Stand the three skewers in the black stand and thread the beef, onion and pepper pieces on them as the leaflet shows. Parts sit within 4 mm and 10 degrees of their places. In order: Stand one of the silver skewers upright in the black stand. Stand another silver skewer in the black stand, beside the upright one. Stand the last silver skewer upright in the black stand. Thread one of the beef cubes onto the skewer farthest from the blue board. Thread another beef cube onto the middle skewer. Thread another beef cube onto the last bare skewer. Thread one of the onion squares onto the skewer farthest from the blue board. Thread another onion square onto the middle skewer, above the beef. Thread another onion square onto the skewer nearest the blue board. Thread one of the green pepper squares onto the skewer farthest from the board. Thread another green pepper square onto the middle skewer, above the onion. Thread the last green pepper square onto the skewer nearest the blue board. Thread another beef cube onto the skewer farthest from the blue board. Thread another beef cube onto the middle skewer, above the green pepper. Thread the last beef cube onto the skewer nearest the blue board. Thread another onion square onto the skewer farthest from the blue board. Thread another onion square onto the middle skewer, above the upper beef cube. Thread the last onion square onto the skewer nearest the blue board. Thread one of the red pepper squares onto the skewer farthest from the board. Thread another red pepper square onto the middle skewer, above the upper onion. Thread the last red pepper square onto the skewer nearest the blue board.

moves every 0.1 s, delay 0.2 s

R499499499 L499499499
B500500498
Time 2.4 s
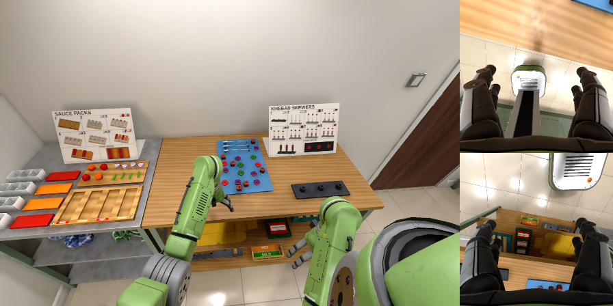C543 R568679314499600500405499470126t518426647i518574647m482574647r482426647e538641248 L482679355500600500595500530126t518574647i518426647m482426647r482574647e462630282 E482543

B501501494
B502502487
B503503480
B504503473
B506504467
B507505460
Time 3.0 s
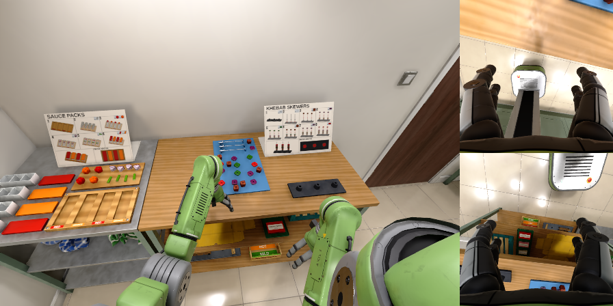C543 R568679315499600500405499470126t518426647i518574647m482574647r482426647e538641248 L482679355500600500595500530126t518574647i518426647m482426647r482574647e462630282 E482543

B508506454
B508506449
B509507444
L500499498 B510508438
B511508433
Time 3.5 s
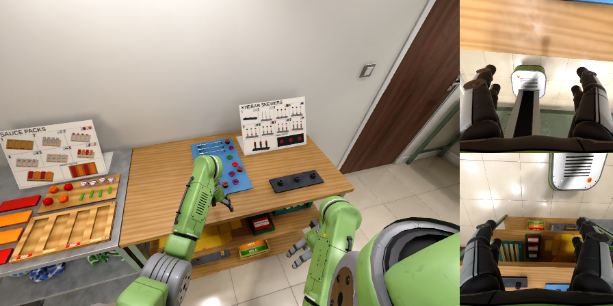C543 R568679314499600500405499470126t518426647i518574647m482574647r482426647e538640247 L482679355500600500595500530126t518574647i518426647m482426647r482574647e463630283 E482543

B512508429
B513509426
R500500499 B513510423
B514510419
B514510416
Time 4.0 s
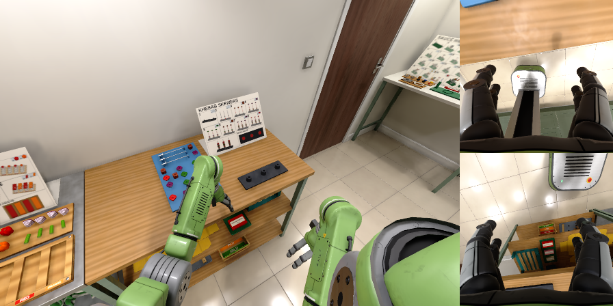C543 R568679315499600500405499470126t518426647i518574647m482574647r482426647e538641247 L482679355500600500595500530126t518574647i518426647m482426647r482574647e463630283 E482543

B514510415
B514510414
B515511413
B515511412
B515510412
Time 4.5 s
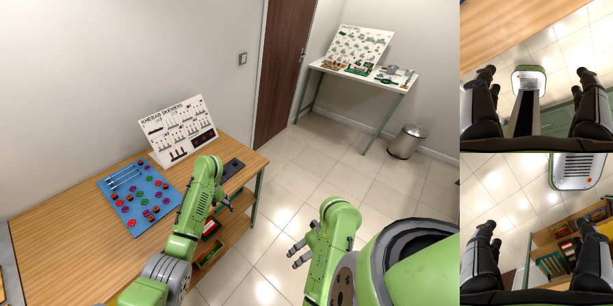C543 R568679314499600500405499470126t518426647i518574647m482574647r482426647e538641247 L482679355500600500595500530126t518574647i518426647m482426647r482574647e463630284 E482543

B515510414
B514510415
B514510416
B514510419
B513510422
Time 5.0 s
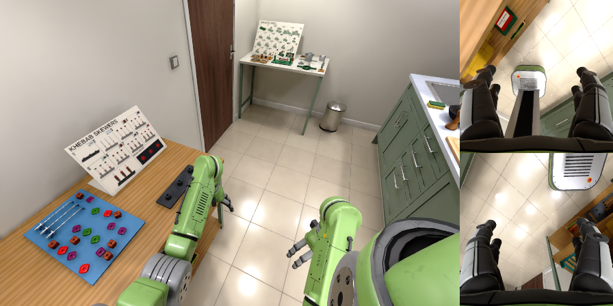C543 R568679314499600500405499470126t518426647i518574647m482574647r482426647e538641247 L482679355500600499595500530126t518574647i518426647m482426647r482574647e464630283 E482543

B512509424
B512508428
B512508433
B511508438
B509507442
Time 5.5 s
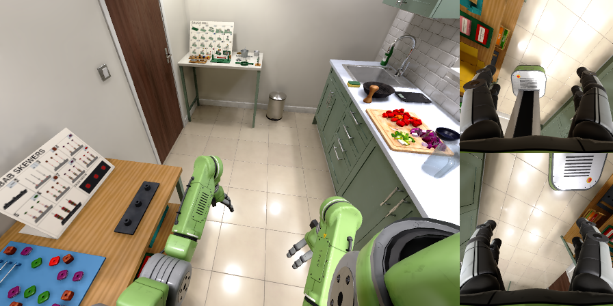C543 R568679314499600500405499470126t518426647i518574647m482574647r482426647e538641248 L482679355500600500595500530126t518574647i518426647m482426647r482574647e463630283 E482543

B508507447
B508506453
B507505459
B505504466
B504504472
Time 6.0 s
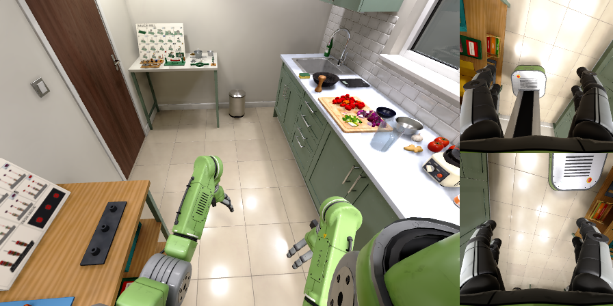C543 R568679314499600500405499470126t518426647i518574647m482574647r482426647e538641248 L482679355500600500595500530126t518574647i518426647m482426647r482574647e463630282 E482543

B504503479
B503502485
B501501492
hold
hold
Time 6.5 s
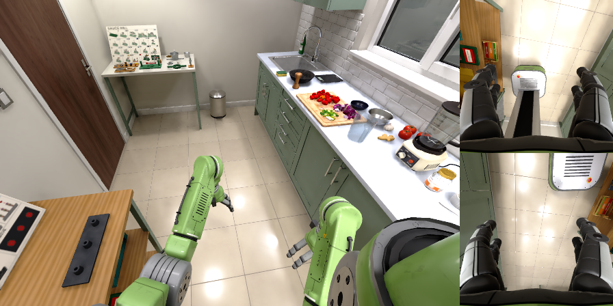C543 R568679314499600500405499470126t518426647i518574647m482574647r482426647e538641248 L482679355500600500595500530126t518574647i518426647m482426647r482574647e462630282 E482543

E502500
E518501
E547503
E582505
E611506
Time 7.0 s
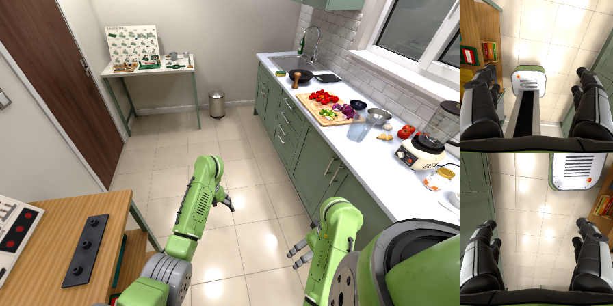C543 R571679312499600500404499474126t518426647i518574647m482574647r482426647e538641247 L486679356500600500596500527126t518574647i518426647m482426647r482574647e464630283 E484543

E626507
E625507
E607507
E574505
hold
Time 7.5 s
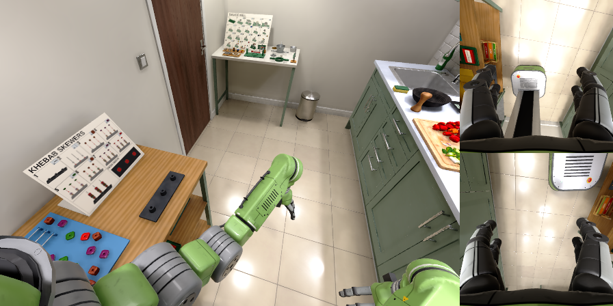C545 R604678259499600500405499531126t518426647i518574647m482574647r482426647e541640222 L557678342500600500595500470126t518574647i518426647m482426647r482574647e499629293 E517545

hold
hold
hold
hold
hold
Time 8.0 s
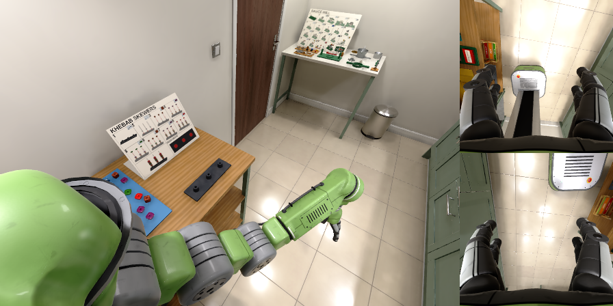C546 R608678238499600500413499549126t518426647i518574647m482574647r482426647e539640214 L577678329500600500588500452126t518574647i518426647m482426647r482574647e511629292 E529546

R500500500 Lt500499500i500501500m500501500r500499500
R508502504 L498497500t500494500i500506500m500506500r500494500
R518505509e519501506 L499496500t500488500i500512500m500512500r500488500
R529509515e529502510 L499495500t500489500i500512500m500512500r500488500
R537512519 L499495499t500491500i500511500m500511500r500489500
R541515521 L499495499t500494500i500511500m500511500r500489500
R540517520 L499495500t500495500i500511500m500511500r500489500
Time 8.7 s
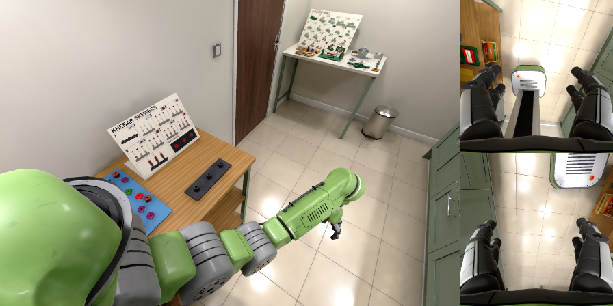C546 R618681243499600500413499549126t518426647i518574647m482574647r482426647e551641218 L578676329500600500588500452108t518562647i518438647m482438647r482562647e511629292 E529546

R532516516 L498495500t500495500i500511500m500511500r500489500
R522513512 L498495499t500493500i500511500m500511500r500489500
R511507506 Lt500492500i500511500m500511500r500489500
Lt500491500i500512500m500512500r500488500
Lt500491500i500512500m500512500r500488500
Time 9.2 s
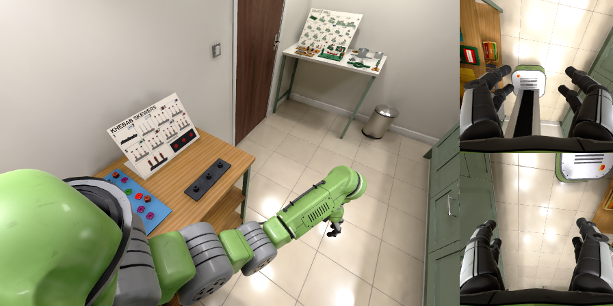C546 R634690251498600500413499549126t518426647i518574647m482574647r482426647e564642224 L577674328500600500588500452082t518553647i518454647m482454647r482546647e511628292 E529546

L498498500t500491500i500512500m500512500r500488500
Lt500492500i500512500m500512500r500488500
L499499500t500490500i500512500m500512500r500488500
R499499500 Lt500488500i500511500m500511500r500489500
L498499499t500488500i500506500m500506500r500494500
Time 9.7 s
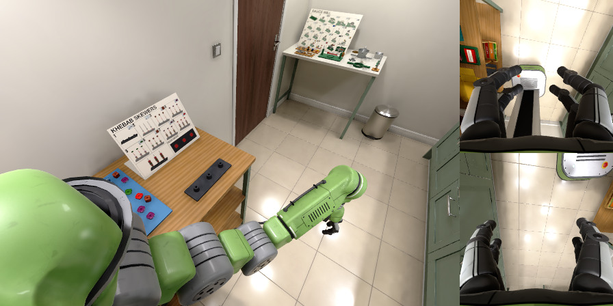C546 R635690251499600500413499549126t518426647i518574647m482574647r482426647e564643224 L577674329500600500588500452052t518539647i518471647m482471647r482529647e511628293 E529546

R498498499 Lt500487500i500504500m500504500r500496500
Lt500496499i500506498m500506498r500494498
L498499499t500487495i500521492m500521492r500479492
Lt500496500i500501500m500501500r500499500
Lt500492498i500508497m500508497r500492497
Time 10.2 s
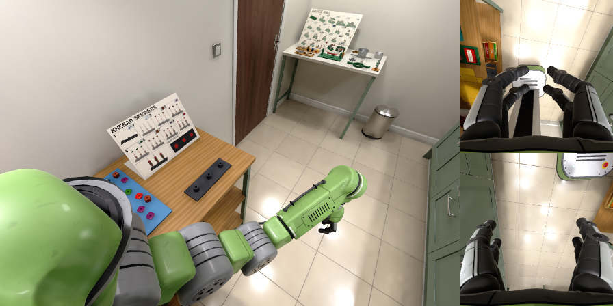C546 R635690251499600500413499549126t518426647i518574647m482574647r482426647e564643224 L577674329500600500588500452025t518523647i518482646m482482646r482518646e511628292 E529546

Lt500502503i500489504m500489504r500511504
L498500501501499500500t500502501
L496501505503498501500
L493503509505498501500
L491504512508497501500i500499500m500499500r500501500
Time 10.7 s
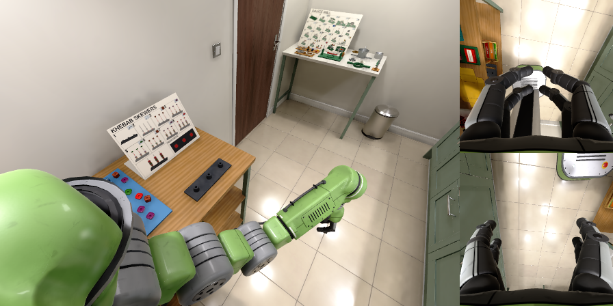C546 R635690251499600500413499549126t518426647i518574647m482574647r482426647e564643224 L577674329499600501588501453020t518519646i518483646m482483646r482517646e511629292 E529546

L490505516510495502500
L488506520513494503500
L486505524515493502500
L485504526517493502500
L484502529519493502500
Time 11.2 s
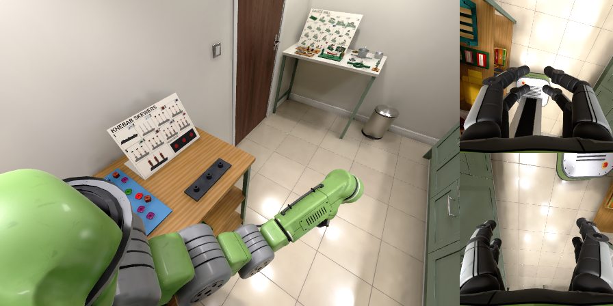C546 R635690251499600500413499549126t518426647i518574647m482574647r482426647e564643224 L572677338495598518591512461022t518519646i518481647m482481647r482519647e508631291 E529546

L483499532522492501500
L481495533524492500500
L482490534527494499500
L483485533529495498500e486507490
L485480531530496497500e486507490
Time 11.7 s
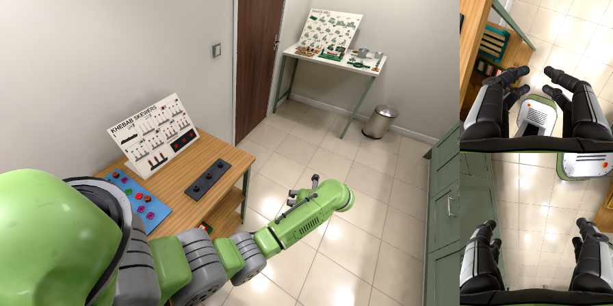C546 R635690251499600500413499549126t518426647i518574647m482574647r482426647e564643224 L564676356489585551595524481022t518519646i518481647m482481647r482519647e503636287 E529546

L488475528531499496500e484507489
R498499499 L492470524532502494500e482509489
L497465519532505493500e481508488
L503462511532508492500e480508488
L509461502532513492500e479508487
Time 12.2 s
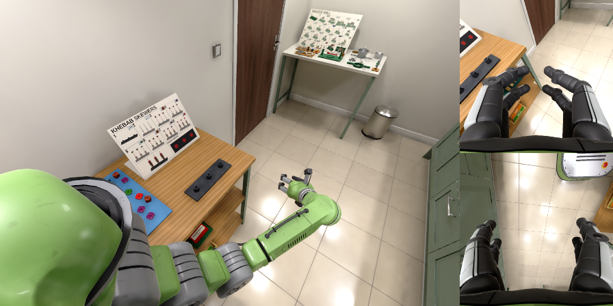C546 R635690251499600500413499549126t518426647i518574647m482574647r482426647e564643224 L559663372492548588598522497022t518519646i518481647m482481647r482519647e494641282 E529546

L515462493530517492500e477507487
L521464483527521493500e476506487
L527470475523525494500e476504488
L531480470518528495500e479503490
L535492473511530496500e485501494
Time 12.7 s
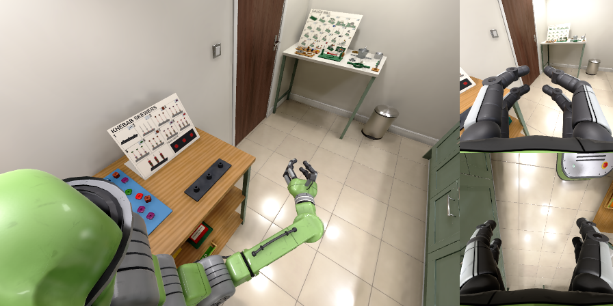C546 R635690251499600500413499549126t518426647i518574647m482574647r482426647e564643224 L568643370523498597597513478022t518519646i518481647m482481647r482519647e483644275 E529546

L538503481503529497500e494499501
L538512492495528497500e503497508
L537517502488526496500
L533519508483525496500
L528519508481524497500
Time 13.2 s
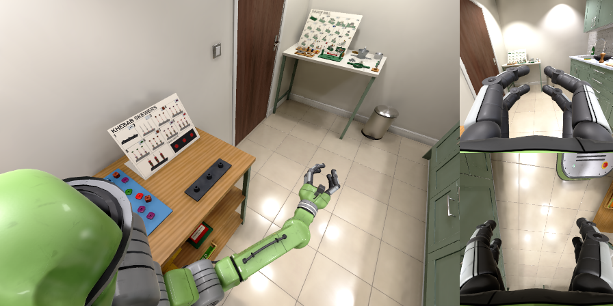C546 R635690251499600500413499549126t518426647i518574647m482574647r482426647e565643224 L589642361565488575576508435022t518519646i518481647m482481647r482519647e481643277 E529546

L522519507479524498500e512491523
L516518505477523499500e512489524
L509518503475522500500e510489526
L503516501474521502500e509488527
L496515500474520503500e508487528
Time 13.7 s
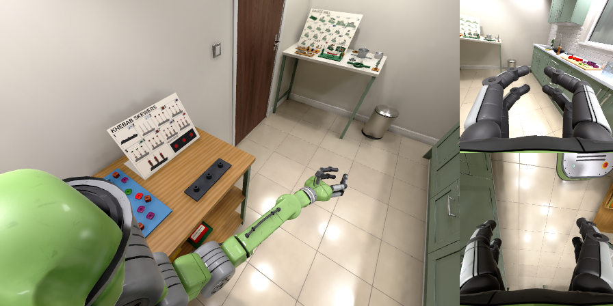C546 R635690251499600500413499548126t518426647i518574647m482574647r482426647e564643224 L602652363590507543543477413022t518519646i518481647m482481647r482519647e487638288 E529546

L490513500474519505500e506486529
L483511499474518506500e504486529
L477508498474517508500e503485530
L470506498475516509500e501484530
L461506502478515511500e498483530
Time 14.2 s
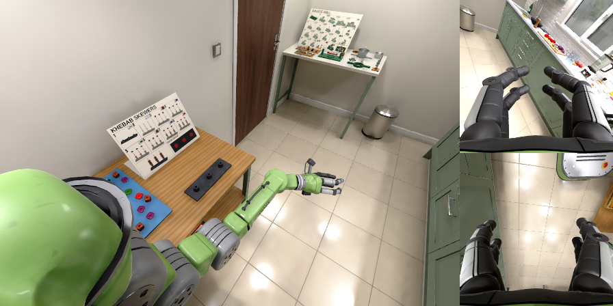C546 R635689251499600500413499549126t518426647i518574647m482574647r482426647e564643223 L599660361597525504518439423022t518519646i518481647m482481647r482519647e489632301 E529546

L448510510484513515500e493482532
L427517524494512520500e486482533
L398528541504510526500
L367536552511509531500
L345535551512510534500
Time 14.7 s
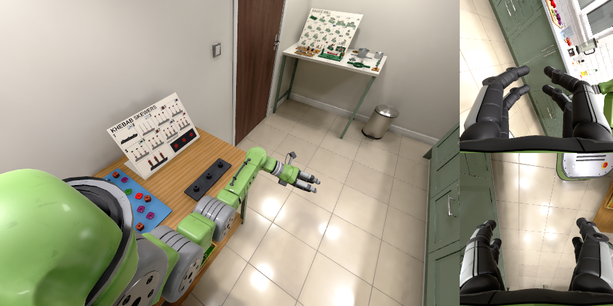C546 R635689251499600500413499549126t518426647i518574647m482574647r482426647e564643223 L571668367585547475522426436022t518519646i518481647m482481647r482519647e482625316 E529546

L334528539508510536500
L330517523503508535500e455483521
L335504510500505532500e454487514
L348492503500502527500e454488508
L368482499502498520500e456489503
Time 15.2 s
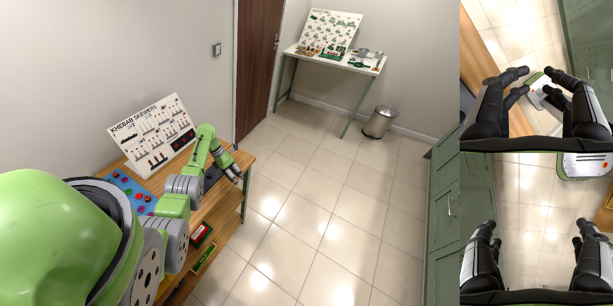C546 R635689251499600500413499549126t518426647i518574647m482574647r482426647e565642223 L488684387540588474546456423022t518519646i518481647m482481647r482519647e459617327 E529546

L385477497504494513500e458491497
L399475496506493509500e460494494
L407474492507492508500e463495490
L414474487507492507500e466496487
L421475482507492507500
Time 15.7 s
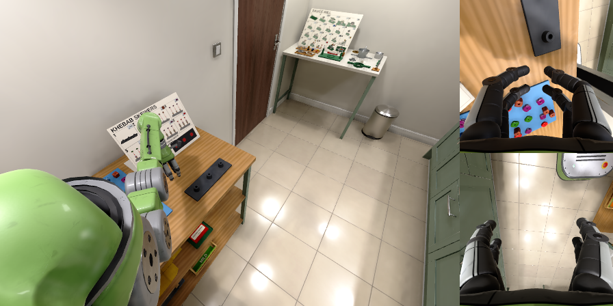C546 R635689251499600500413499549126t518426647i518574647m482574647r482426647e565642223 L425675387518597482562474426022t518519646i518481647m482481647r482519647e437612325 E529546

L428477478506492507500
L436479475505493506500
L443481473504494506500
L449482473503494506500
L456484475502495505500
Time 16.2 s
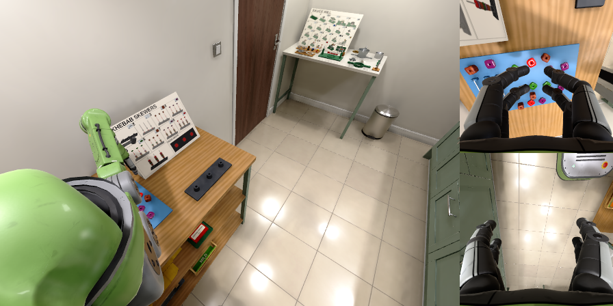C546 R635688251499600500413499549126t518426647i518574647m482574647r482426647e565642223 L387663378510599495574489433022t518519646i518481647m482481647r482519647e423610317 E529546

L462485477502496505500
L469487478502496504500
L476490481501496503500
L482491485501497503500
L487493489
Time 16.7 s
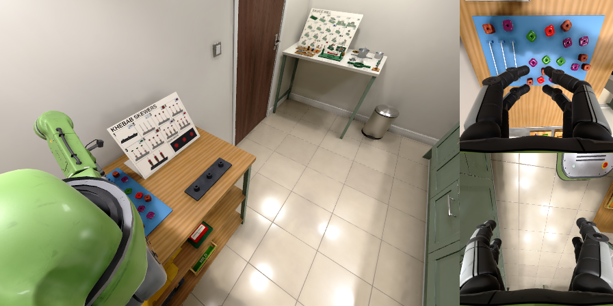C546 R635688251499600500413499549126t518426647i518574647m482574647r482426647e566642224 L366656366502600499580498440022t518519646i518481647m482481647r482519647e416609311 E529546

L493496492
hold
L500499498
hold
hold
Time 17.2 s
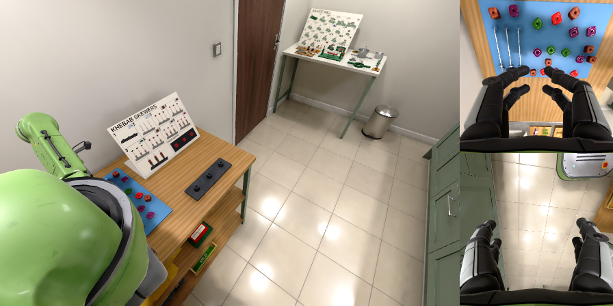C546 R635688251499600500413499549126t518426647i518574647m482574647r482426647e566642224 L360654363500600500581500441022t518519646i518481647m482481647r482519647e414608310 E529546

hold
hold
L501499498
L502498498
L502498499
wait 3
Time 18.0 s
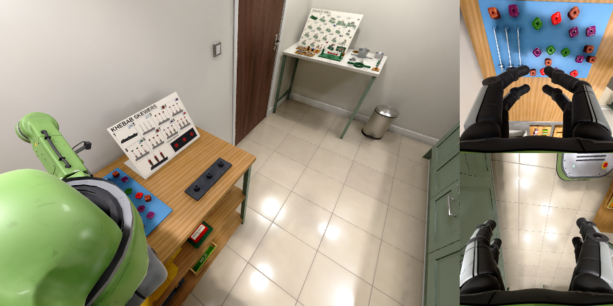C546 R635688251499600500413499549126t518426647i518574647m482574647r482426647e566642224 L361654362500600500581500441022t518519646i518481647m482481647r482519647e414608310 E529546

B501503499
B503513499
B506526500
B508534501
B509535500
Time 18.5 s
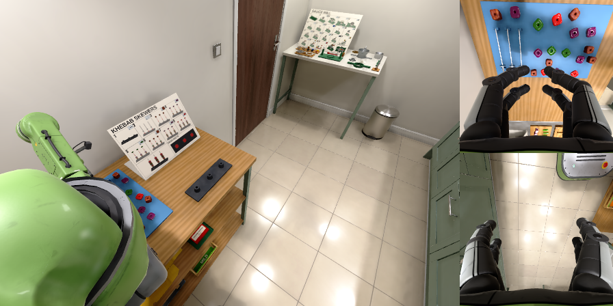C545 R634689252499600501413499549126t518426647i518574647m482574647r482426647e563642226 L360652363500600500581501441022t518519646i518481647m482481647r482519647e412608312 E529546

B507527500
hold
hold
hold
hold
